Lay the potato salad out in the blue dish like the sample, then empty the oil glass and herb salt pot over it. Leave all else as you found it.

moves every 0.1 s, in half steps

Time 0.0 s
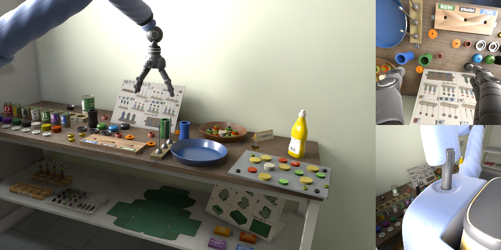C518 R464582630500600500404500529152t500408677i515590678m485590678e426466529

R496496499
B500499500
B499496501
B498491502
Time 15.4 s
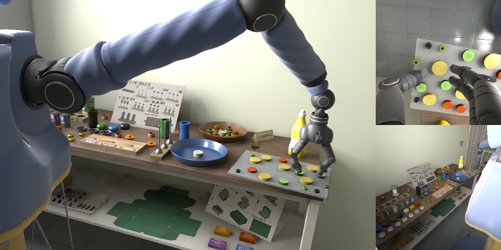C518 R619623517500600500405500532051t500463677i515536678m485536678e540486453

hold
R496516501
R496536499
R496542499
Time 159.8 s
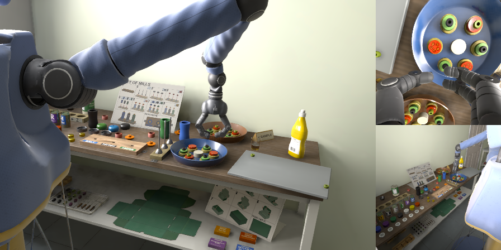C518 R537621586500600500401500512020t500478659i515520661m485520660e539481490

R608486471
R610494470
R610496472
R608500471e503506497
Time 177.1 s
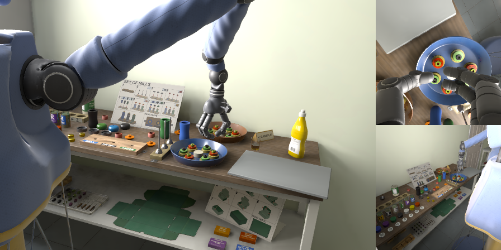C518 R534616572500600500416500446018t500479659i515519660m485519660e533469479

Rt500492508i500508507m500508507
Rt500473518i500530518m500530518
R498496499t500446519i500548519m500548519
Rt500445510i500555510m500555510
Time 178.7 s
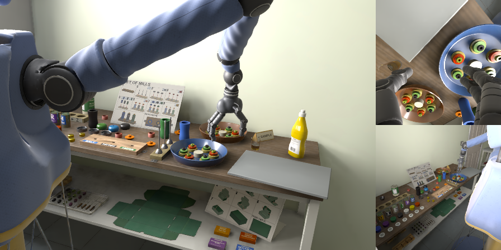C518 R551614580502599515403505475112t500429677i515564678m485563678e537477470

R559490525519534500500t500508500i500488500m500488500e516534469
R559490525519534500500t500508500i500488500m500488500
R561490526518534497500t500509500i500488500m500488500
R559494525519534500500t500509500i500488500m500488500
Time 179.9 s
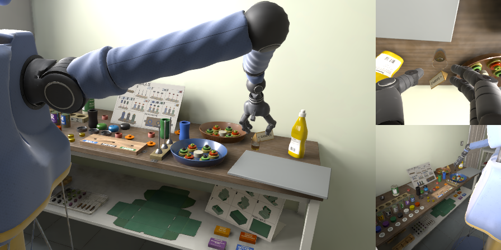C518 R587614596523587543411500546061t500455677i515538678m485538678e546498458

R505500504504508499500t500503500i500501500m500501500
Ri500499500m500499500
R499496497t500503500i500501500m500501500
hold
Rt500502500
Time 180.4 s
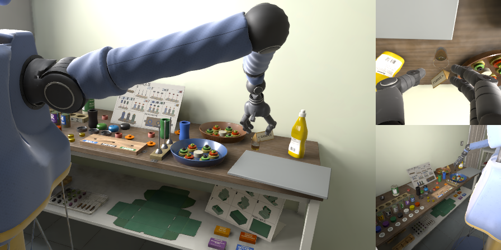C518 R587614596524587544412500548058t500459677i515539678m485539678e546499458

R496500499
R496518501
R495538503
R497554503501502498500
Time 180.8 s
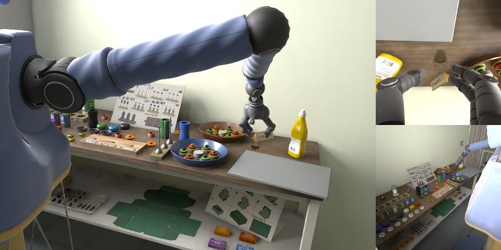C518 R587619596523587543412500548057t500459677i515539678m485539678e547502459

R499556504
R495546503
R496528499t500505500i500496500m500496500
R497512497i500495500m500495500
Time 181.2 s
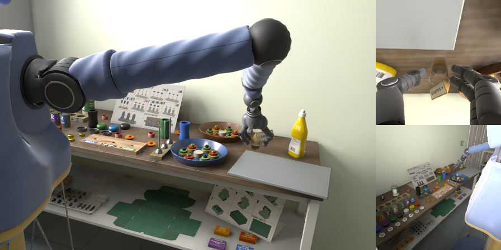C518 R587629597525587543413500548056t500460677i515539678m485538678e549508461

R499504497t500506500i500495500m500495500
Rt500506500i500495500m500495500
Rt500506500i500495500m500495500
Rt500506500i500495500m500495500
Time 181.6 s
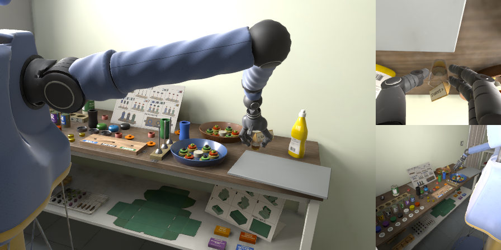C518 R587630597525587543413501548042t500468677i515532678m485532678e549509461

Rt500506500i500495500m500495500
Rt500500499i500495500m500500499
Ri500495500m500500499
Rt500505498i500498499m500497499
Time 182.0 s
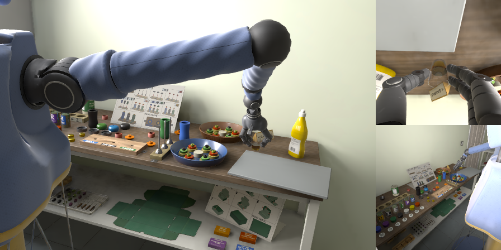C518 R587630597525587543413501548039t500468677i515528678m485531678e549509461

R498494499t500510498i500498499m500494499
Rt500508499i500499499m500496500
Rt500507499i500497499m500495499
Ri500495499m500494499
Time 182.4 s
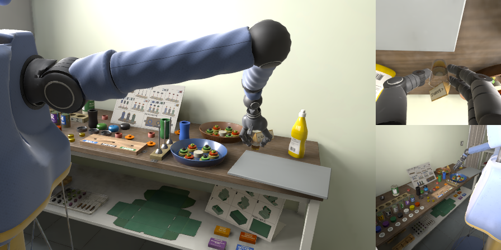C518 R587630597525587543413501548037t500471677i515529678m485532678e549509461

Rm500493499
hold
hold
R498488499
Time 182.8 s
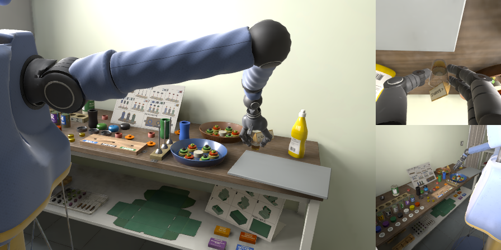C518 R587630597525587543413501548036t500471677i515529678m485531678e549509461

R498478499
R497460497501504503500e495484503
R497444497499510504500
R492436498498518508500t500507498m500493498
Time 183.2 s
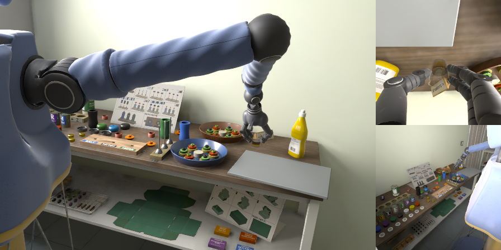C518 R587623597525587543414499551036t500471677i515529678m485531678e548504461

R482434496496528511500t500508498i500495499
R467446492494534513500t500509497i500494498m500492498
R448462486494534513500
R432476483494534513500
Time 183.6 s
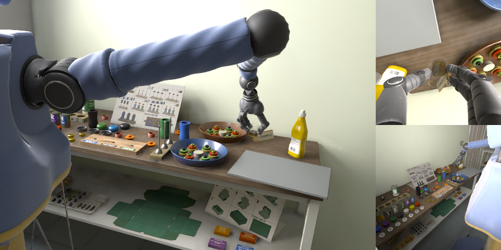C518 R581613595526590534428494569036t500471677i515528678m485531678e548503462

R425486478493534515500
R419492476493534515500
R417496478493534515500e505506518
R415496477493536515500
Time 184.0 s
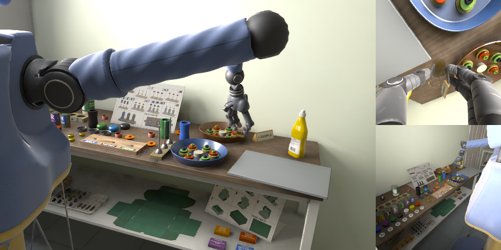C518 R565611591524594525448491585036t500471677i515528678m485531678e548503465

R416498475493536515500
R416498475493534515500e498488525
R416498475493534515500e488458530
R414496475493534515500e481442532
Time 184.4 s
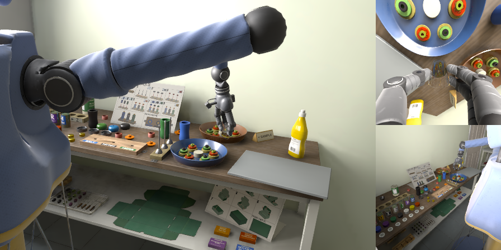C518 R548611586520597515472491596036t500471677i515528678m485531678e547498470

R414498475495534515500e478440531
R416498475495534515500e486462525
R417498476495534517500e496488520
R419500476495534517500
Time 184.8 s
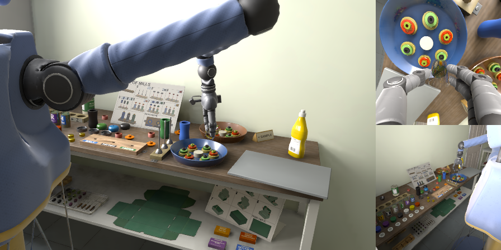C518 R530611581514599508498492600036t500471677i515528678m485531678e544489475

R419502476495534515500
R426502476493532515500
R433504479494530513500
R446506485496526511500
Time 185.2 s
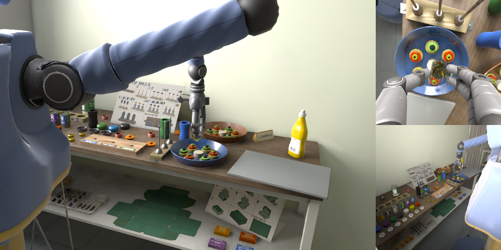C518 R515612576506600502522497597036t500471677i515528678m485531678e544489478

R458510487497520510500
R473506492498514508500
R487502496
hold
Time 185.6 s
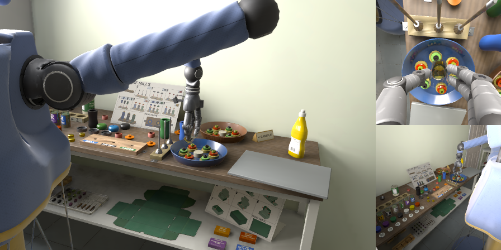C518 R509614575501600500533500595036t500471677i515528678m485531678e545492479

hold
hold
hold
hold
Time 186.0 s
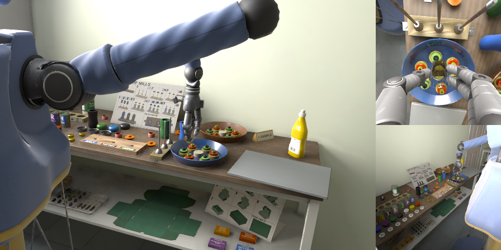C518 R509614575501600500532500595036t500471677i515528678m485531678e545492479

hold
hold
hold
R498496499503500511500t500508498m500491497
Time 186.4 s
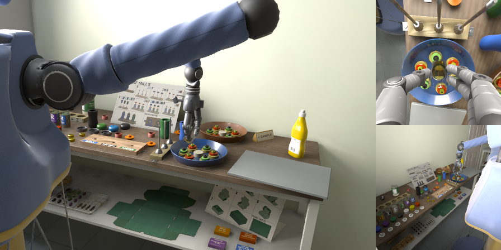C518 R509614575501600500532500595036t500471677i515528678m485531678e545492479

R498496499506500521500e521558448
R499500497509500526500e513542439
R499500497510500526500e498506447
R498498499509500530500e490482451
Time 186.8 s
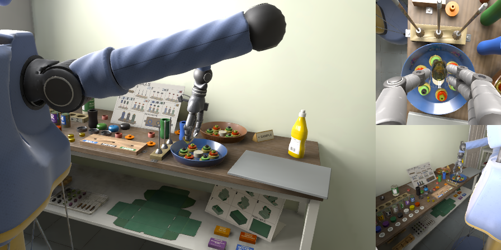C518 R509615575484598506532500595036t500471677i515528678m485530677e547498468

R501498498512500533500e490494451
R505502497514500536500
R508504496513500538500
R508506494513500538500
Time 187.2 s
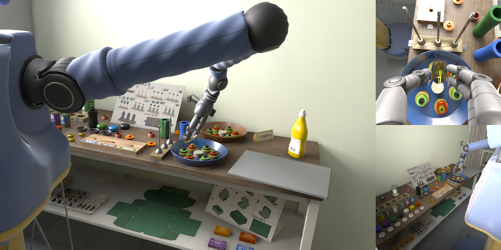C518 R509616575459590514532500595036t500471677i515528678m485530677e546500458

R506508495513500538500
R506506495512500533500
R506506495510500528500
R506506495509500526500
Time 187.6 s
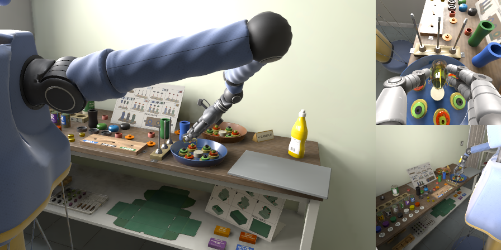C518 R510617574439576521532500595036t500471677i515528678m485530677e547505452

R505506497509500526500
R506506495509500526500
R504508495509502524500
R506506495509502524500
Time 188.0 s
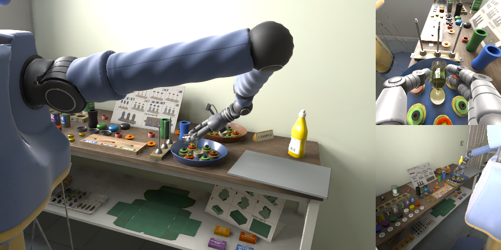C518 R511619574426562525532500595036t500471677i515528678m485530677e548510450

R506502495509500526500
R506500495509500526500
R503498497509500524500
R506494495509500524500
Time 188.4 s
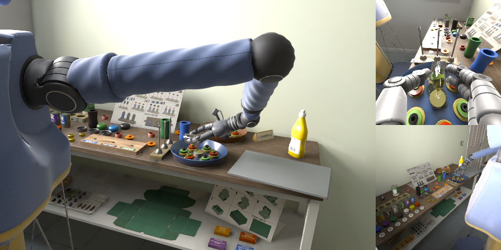C518 R512619574416546529532500595036t500471677i515528678m485530677e549517449

R506496495509500526500
R506498495509500526500
R505498497509500526500
R505496497509500524500
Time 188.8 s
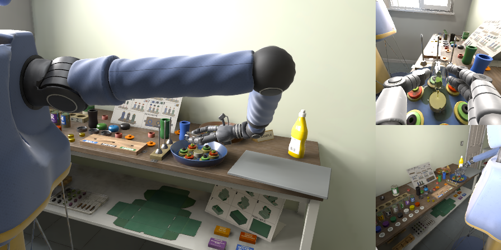C518 R514619573409528531532500595036t500471677i515528678m485530677e551525448

R503498497508500521500
R504498495508502521500
R504498495506500521500
R503498497507500519500
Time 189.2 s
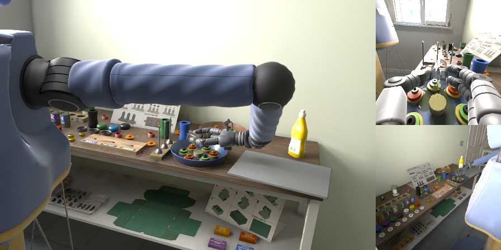C518 R515618573406512532532500595036t500471677i515528678m485530677e551534448

R501498498505500512500
hold
hold
R496496499
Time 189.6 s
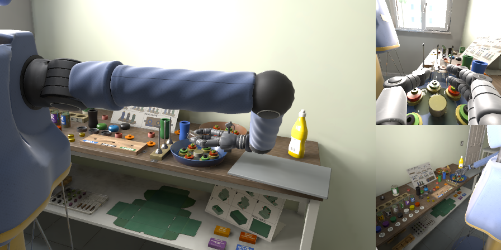C518 R516619572406507532532500595036t500471677i515528678m485530677e552538448

hold
hold
hold
hold
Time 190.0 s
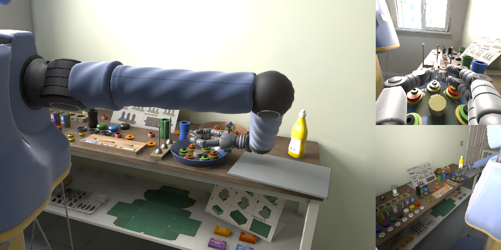C518 R516619573406507532532500595036t500471677i515528678m485530677e552538448

hold
hold
hold
hold
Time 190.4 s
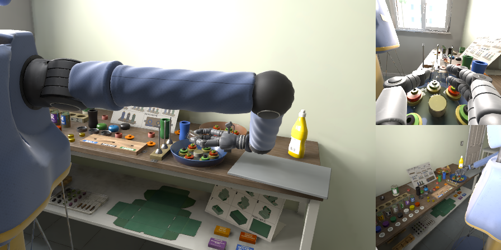C518 R516619573406507532532500595036t500471677i515528678m485530677e552538448

hold
hold
hold
hold
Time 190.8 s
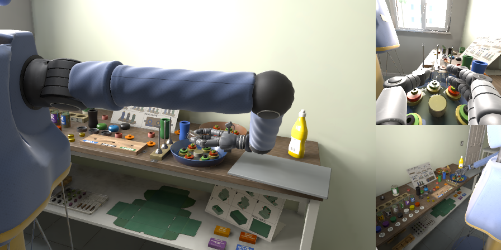C518 R516619573406507532532500595036t500471677i515528678m485530677e552538448

hold
hold
hold
hold
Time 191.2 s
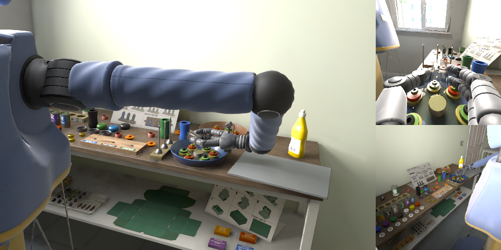C518 R516619573406507532532500595036t500471677i515528678m485530677e552538448

hold
hold
hold
hold
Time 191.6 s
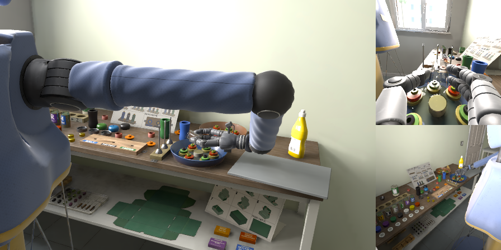C518 R516619573406507532532500595036t500471677i515528678m485530677e552538448

hold
hold
hold
hold
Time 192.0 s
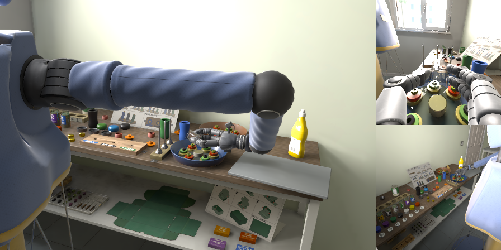C518 R516619573406507532532500595036t500471677i515528678m485530677e552538448

hold
hold
hold
hold
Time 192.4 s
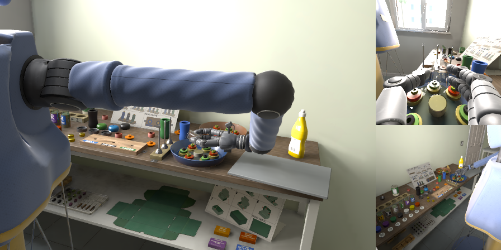C518 R516619573406507532532500595036t500471677i515528678m485530677e552538448

hold
hold
hold
hold
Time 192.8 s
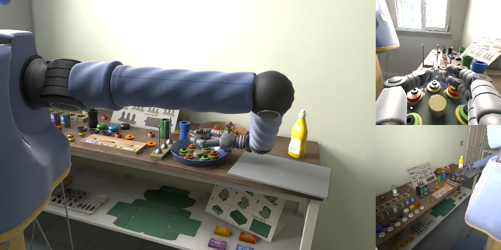C518 R516619573406507532532500595036t500471677i515528678m485530677e552538448

hold
hold
hold
hold
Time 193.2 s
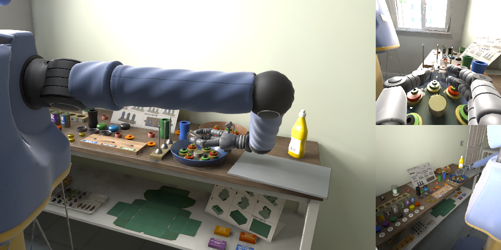C518 R516619573406507532532500595036t500471677i515528678m485530677e552538448

hold
hold
hold
hold
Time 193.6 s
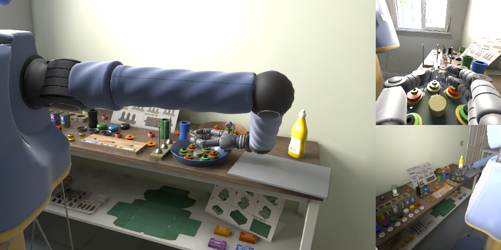C518 R516619573406507532532500595036t500471677i515528678m485530677e552538448

hold
R496496501498500493500
R494494500494502486500
R489492501493502477500e495462496
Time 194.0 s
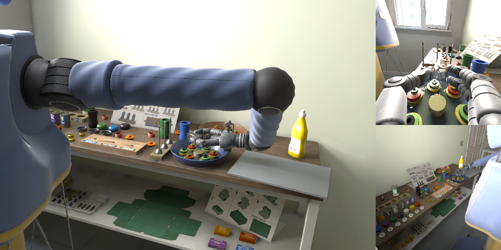C518 R515619573406512532533500594036t500471677i515528678m485530677e552535448

R489492501491500470500e495458494
R489494503489500467500e494456505
R489496503488500467500e495454509
R489498501488498467500e497462510
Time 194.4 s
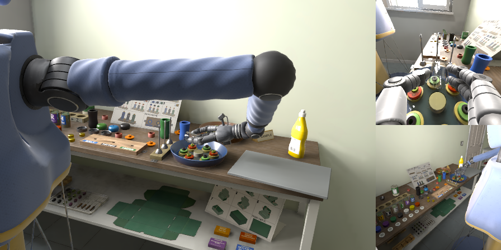C518 R513619573411534531533500594036t500471677i515528678m485530677e550525446

R487496500490498465500e494458511
R487496500490500465500e493458508
R487494502488500467500
R489488503489500467500
